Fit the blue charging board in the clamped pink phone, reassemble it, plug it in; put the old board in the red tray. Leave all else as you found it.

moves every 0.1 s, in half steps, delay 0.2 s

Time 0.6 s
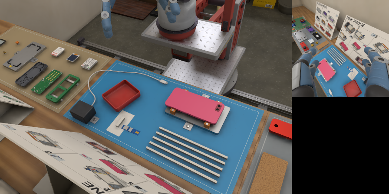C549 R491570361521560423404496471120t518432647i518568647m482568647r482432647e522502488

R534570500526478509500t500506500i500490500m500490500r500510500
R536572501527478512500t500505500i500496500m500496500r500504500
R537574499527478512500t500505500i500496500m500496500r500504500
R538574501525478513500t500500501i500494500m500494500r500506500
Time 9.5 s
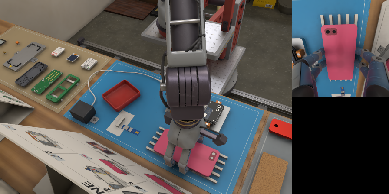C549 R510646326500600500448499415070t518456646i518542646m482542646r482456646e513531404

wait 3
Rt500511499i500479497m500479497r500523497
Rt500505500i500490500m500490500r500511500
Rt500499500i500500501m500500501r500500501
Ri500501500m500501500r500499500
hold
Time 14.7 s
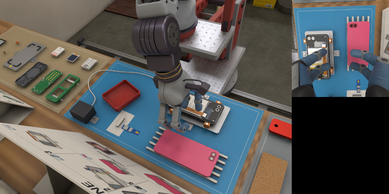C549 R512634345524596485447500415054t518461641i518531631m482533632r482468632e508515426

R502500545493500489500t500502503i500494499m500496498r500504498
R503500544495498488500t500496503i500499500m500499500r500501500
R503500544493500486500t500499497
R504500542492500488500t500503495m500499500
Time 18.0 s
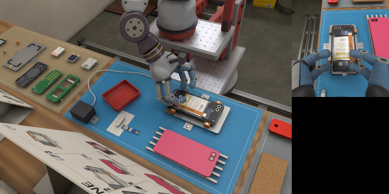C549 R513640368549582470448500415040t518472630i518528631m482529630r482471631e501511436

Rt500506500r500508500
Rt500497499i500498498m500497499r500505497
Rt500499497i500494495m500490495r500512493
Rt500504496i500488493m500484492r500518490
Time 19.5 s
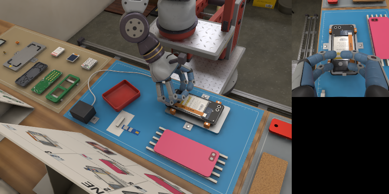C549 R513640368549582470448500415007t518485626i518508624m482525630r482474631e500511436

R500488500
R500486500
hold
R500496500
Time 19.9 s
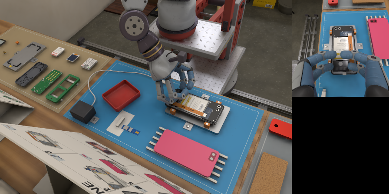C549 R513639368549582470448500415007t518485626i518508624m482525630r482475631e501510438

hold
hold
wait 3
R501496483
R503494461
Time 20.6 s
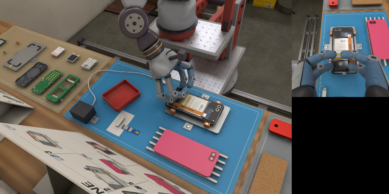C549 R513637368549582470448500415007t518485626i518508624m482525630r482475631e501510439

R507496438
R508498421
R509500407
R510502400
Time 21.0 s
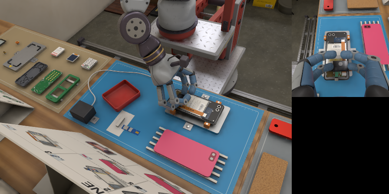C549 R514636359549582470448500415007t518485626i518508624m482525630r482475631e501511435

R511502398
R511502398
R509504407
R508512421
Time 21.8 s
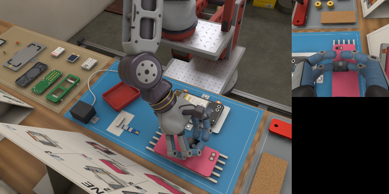C549 R518640324549582470448500415007t518485626i518508624m482525630r482475631e502525412

hold
R500500500
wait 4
R500502500
R500506500
R500510500
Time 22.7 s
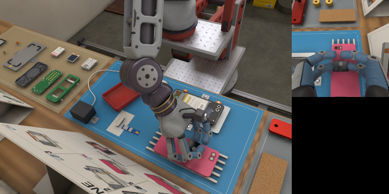C549 R518641324549582470448500415007t518485626i518508624m482525630r482475631e501527411

R500508500
R500508500
R500506500
R500500500
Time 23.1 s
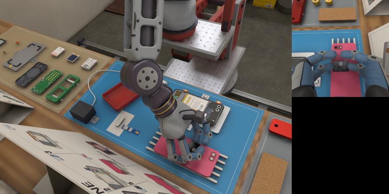C549 R518643324549582470448500415007t518485626i518508624m482525630r482475631e501527410

hold
hold
hold
hold
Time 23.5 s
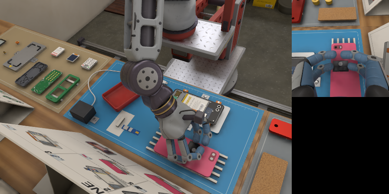C549 R518643324549582470448500415007t518485626i518508624m482525630r482475631e501527410

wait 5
Rt500499501i500502501m500484493r500517492
Rt500493503i500510504m500493497r500508496
Rt500486505i500520506m500503500r500497499
Rt500485505i500521505m500507501r500493500
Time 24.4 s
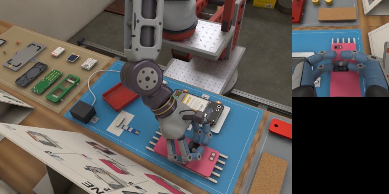C549 R518643324549582470448500415008t518485626i518508624m482525630r482475631e501527410

Rm500508501r500492501
Rt500495501i500508501m500505501r500495501
Rr500498500
Rt500500499
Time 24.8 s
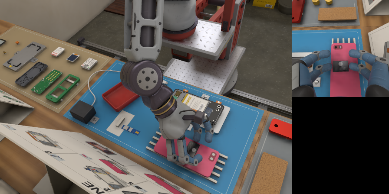C549 R518643324549582470448500415043t518469632i518529630m482530631r482470631e501527410

hold
hold
R500490500t500500499
R500478503503500503500t500501500i500499500m500498500r500502500
R495472512509500515500t500505500i500495500m500495500r500505500
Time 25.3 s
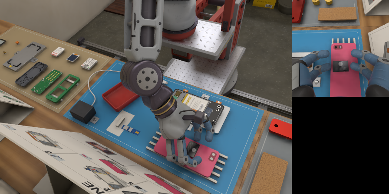C549 R518643324549582470448500415048t518468631i518532631m482532631r482468631e501527410

R492476525517500527500t500508500i500492500m500492500r500509500
R484482541520500532500t500510500i500489500m500489500r500511500
R477492556522500533500t500510500i500488500m500488500r500512500
R472496568520500535500t500509500i500489500m500489500r500511500
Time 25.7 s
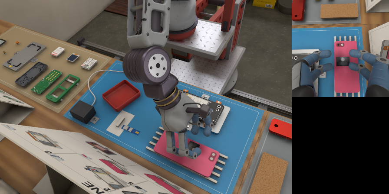C549 R517638328539589476448500415036t518474631i518526631m482527631r482474631e504524414

R470498574522500536500t500507500i500495500m500495500r500505500
R470498577523500535500t500497499i500499499m500498499r500501499
R470498577523500535500t500498498i500493497m500493497r500507497
R470496574523500535500t500498500i500498500m500498500r500502500
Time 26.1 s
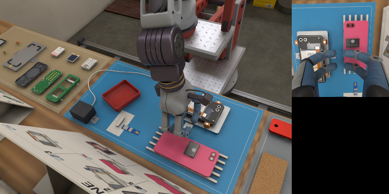C549 R510638342516598490448500415015t518485631i518516631m482516631r482484631e508518421

R470498574523500535500t500504501
R473500571523500535500t500504499i500497499m500497499r500503499
R478500562523500535500t500508496i500490494m500490494r500510494
R483508546522500536500t500502500i500501500m500501500r500499500
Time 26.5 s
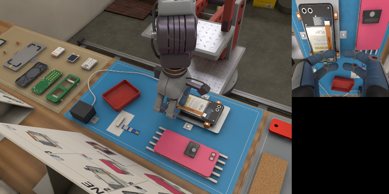C549 R504637356495600503448500415014t518482631i518513630m482513630r482487630e512515426

R489514530520500532500
R496512515513500521500
Rt500499501i500503502r500497502
hold
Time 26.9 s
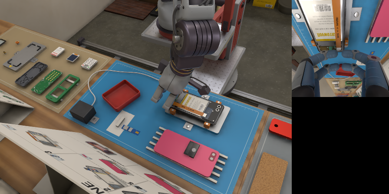C549 R499639366470594518448500415009t518487630i518512629m482512630r482488629e516516425

R499502502
hold
R500506500
R502510501
R502512501
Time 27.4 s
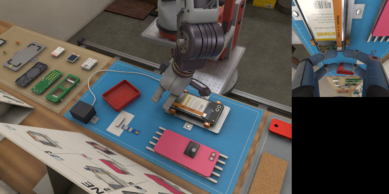C549 R499639367468593519448499415011t518486631i518514631m482513630r482486631e517516423

R502510501
R500510500
R500508500
R500506500
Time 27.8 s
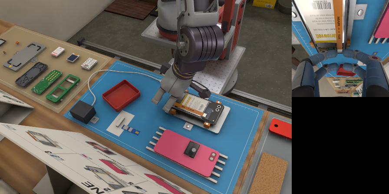C549 R499641367468593519448500415011t518486631i518514631m482513630r482486631e517517422

R500506500
R500508500
R500500500
hold
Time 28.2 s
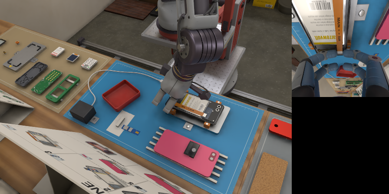C549 R499642367468593519448500415011t518486630i518514630m482513630r482486631e517518421

hold
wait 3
Rt500504500i500497500m500498500r500503500
R500498500t500506500i500495500m500496500r500505500
Ri500495500m500495500r500505500
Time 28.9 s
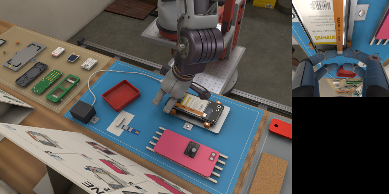C549 R499642367468593519448500415011t518486631i518514631m482513630r482486631e517518421

Rt500499500i500501500m500495501r500505500
Rt500499499m500495500r500505500
Rm500495500r500505500
Rt500503498i500495498m500497498r500503498
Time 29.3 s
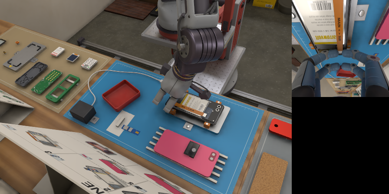C549 R499642367468593519448500415006t518489632i518511631m482509631r482491631e517517422

Rt500506497i500490495m500494495r500507495
Rt500501500i500498500m500497499r500502499
Rt500502499i500497499m500497499r500503499
Rt500505497i500493496m500493496r500508496
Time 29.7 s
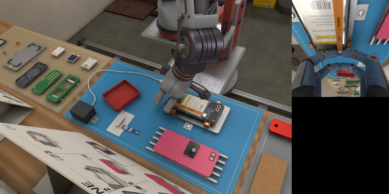C549 R499642367468593519448500415006t518489631i518511631m482507631r482494631e517517422

R500498500t500508495i500489493m500488492r500512492
hold
R500496500t500509495i500488493m500488493r500512493
R500496500
R500494500
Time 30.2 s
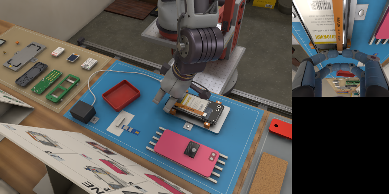C549 R499642367468593519448500415006t518489631i518511631m482506630r482495630e517517422

R500494500
R500492500
R500492500
hold
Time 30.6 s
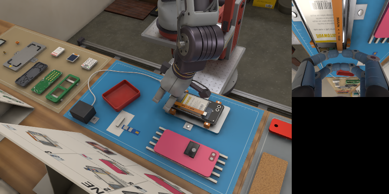C549 R499640367468593519448500415006t518489631i518511631m482506630r482495630e517517422

hold
R500500500503500500500
hold
R500500500500500500500
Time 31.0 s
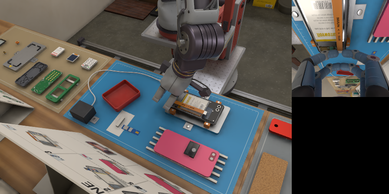C549 R499639367468593519448500415006t518489631i518511631m482506630r482495630e517517423

R498498493
R493494476
R486492454
R479494428
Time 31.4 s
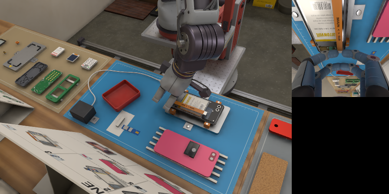C549 R499639366468593520448500415006t518489631i518511631m482506630r482495630e517517423

R474498409
R473502397
R472502396
R472508402
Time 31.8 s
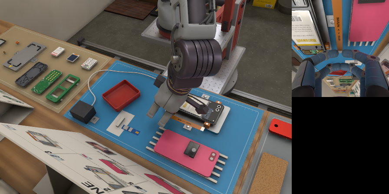C549 R495638350468593520448500415006t518489631i518511631m482506630r482495630e516522415

R478516423
R487530456
R496532483
hold
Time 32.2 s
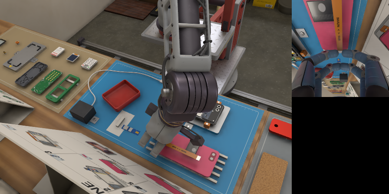C549 R490640332468593520447501415006t518489631i518511631m482506630r482495630e513534402

R500506500
hold
hold
hold
R500504500
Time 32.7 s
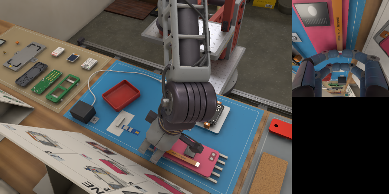C549 R490644331468593520448500415006t518489631i518511631m482506630r482495630e513537399

R500508500
R500510500
R500508500
R500500500
hold
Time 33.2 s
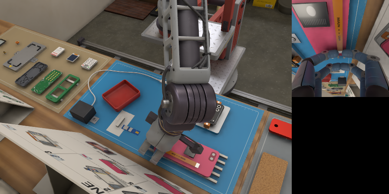C549 R490645331468593520448500415006t518489631i518511631m482506630r482495630e513537399

hold
hold
hold
hold
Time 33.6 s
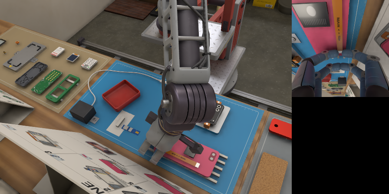C549 R490645331468593520448500415006t518489631i518511631m482506630r482495630e513537399

Rt500505497i500493497m500493497r500507497
Rt500501500i500499500m500499500r500501500
Rt500499500i500501500m500501500r500499500
hold
Rt500498500i500502500m500500499
Rt500496500i500504500m500505500r500494500
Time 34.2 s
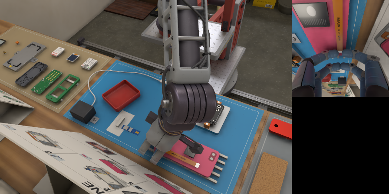C549 R490645331468593520448500415006t518489631i518511631m482507631r482494631e513537399

Ri500505500m500507500r500492500
Rt500498499i500503500
Ri500501500m500504500
Ri500499500
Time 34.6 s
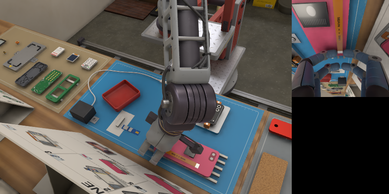C549 R490645331468593520448500415013t518485631i518515631m482511631r482489631e513537399

hold
hold
R500482500
R500466503500500497500t500499500i500501500m500502500r500498499
R504462511491500485500t500495500i500505500m500505500r500495499
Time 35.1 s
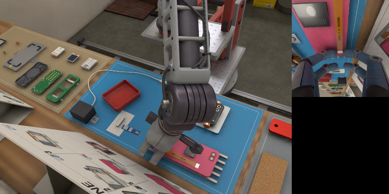C549 R490645331468593520448500415014t518485630i518515631m482515631r482485631e513537399

R509474523485500474500t500492500i500508500m500508500r500491500
R518480541480500468500m500507500
R526490553478500467500
R530492564478500467500
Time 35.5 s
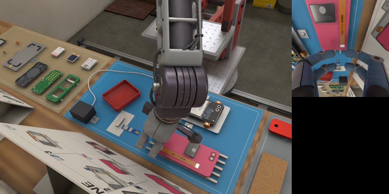C549 R491638334477596515448500415023t518480630i518519631m482519631r482481630e511530405

R535496568480500465500
R535496570480500465500
R535496570480500465500
R535494570480500465500
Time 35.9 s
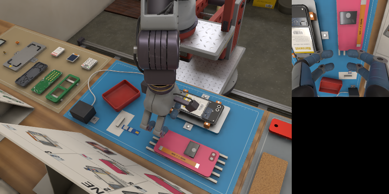C549 R498637345500600500448500415030t518477630i518523631m482523631r482476631e508518420

R535496568480500465500
R532496562480500465500
R527498556480500465500
R520506542480500465500
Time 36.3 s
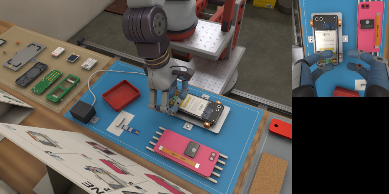C549 R506636360524596485448500415030t518477630i518523631m482523631r482476631e506511435

R513514529481500466500
R505512512487500479500
hold
hold
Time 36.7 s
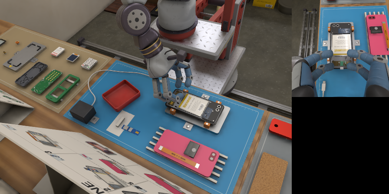C549 R510637368546584472448500415030t518477630i518523631m482523631r482476631e502509440

hold
hold
R500504500
R500510500
R500514500
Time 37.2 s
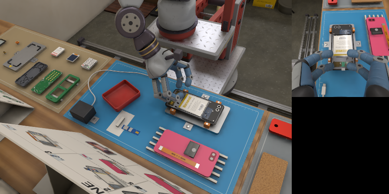C549 R511637369549582470448500415030t518477630i518523631m482523631r482476631e500510439

R500512500
R500508500
R500506500
R500506500
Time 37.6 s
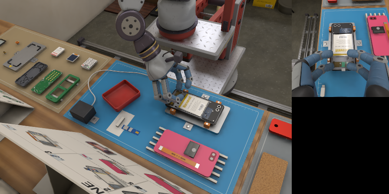C549 R511639369549582470448500415030t518477630i518523631m482523631r482476631e500511437

R500508500
R500508500
R500500500
hold
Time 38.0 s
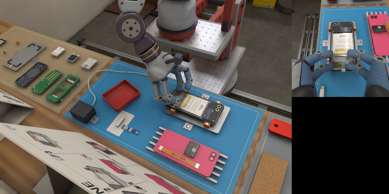C549 R511641369549582470448500415030t518477630i518523631m482523631r482476631e499511436

hold
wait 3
Rt500502500i500499500m500499500r500501500
R500502500t500505500i500495500m500496500r500504500
Rt500508500i500492500m500492500r500508500
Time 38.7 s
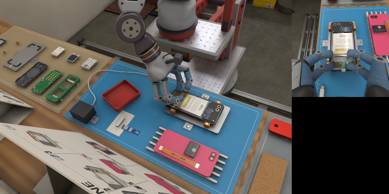C549 R511641369549582470448500415030t518477630i518523631m482523631r482476631e499511436

R500500500t500510500i500490500m500490500r500511500
Ri500494499m500495500r500504500
R500502497t500501500i500495499m500500499r500499499
Rt500499500i500497500m500500499
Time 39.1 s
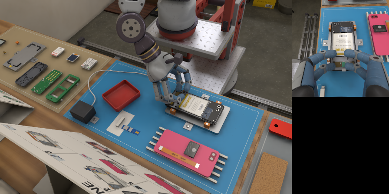C549 R511641369549582470448500415012t518486630i518515631m482518631r482480632e499511436

Rt500501500
Rt500499500i500499500m500498500r500502500
Rt500502498i500494496m500493497r500508497
Rt500506495i500488492m500486493r500515493
R500500500t500510493i500484489m500482489r500520489
